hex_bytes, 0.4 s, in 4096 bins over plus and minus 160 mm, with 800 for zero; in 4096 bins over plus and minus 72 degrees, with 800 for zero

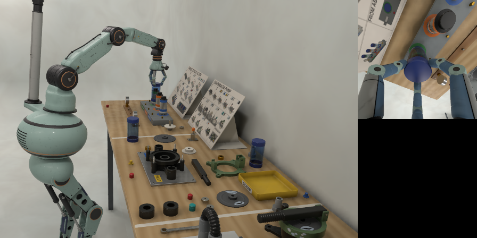R -123 465 2216, 0 100 -2, -96 -1 -28, 51, tips 0 -33 146, 31 17 146, -28 17 146. Base. Camera 641, 2 30 95, 100 -5 0

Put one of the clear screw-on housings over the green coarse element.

7FF7FE8C2800800800BE98008008007FB8117F4800800800800800800
